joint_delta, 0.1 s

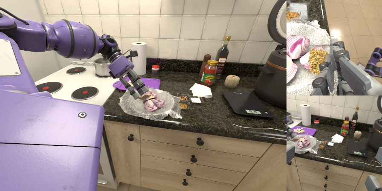R joints 79 74 20 144 98 -74 -137, 413 -69 391, 57 77 -29, 78 -62 -10, 128. L joints 105 129 -94 94 -23 75 -65, 431 482 124, 26 -66 -70, -66 -65 37, 2. Torso joints 377. Camera 169 74 412, 47 70 -54, 83 -56 0

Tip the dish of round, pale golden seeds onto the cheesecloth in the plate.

L506480451446585535472498
